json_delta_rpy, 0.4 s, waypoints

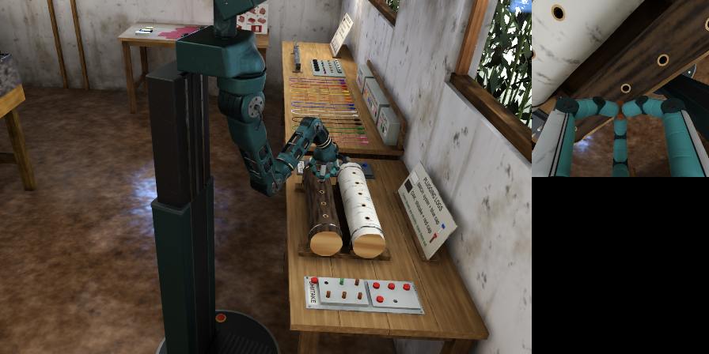R 266 381 179, 0 0 -100, -78 -63 0, 7, tips 0 -11 136, 10 6 136, -11 6 136. Base. Camera 533 -1090 1063, -27 81 -51, 94 35 5

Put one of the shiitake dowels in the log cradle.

{"arm": {"position": {"x": -37.3, "y": 111.7, "z": -1.7}, "rotation": {"roll": 0.4, "pitch": 0.3, "yaw": 9.5}, "grip": 0.00, "thumb": {"thumb_x": 0.0, "thumb_y": 5.0, "thumb_z": -3.1}, "index": {"index_x": -7.2, "index_y": -4.6, "index_z": -5.1}, "middle": {"middle_x": 7.2, "middle_y": -4.6, "middle_z": -5.2}}}
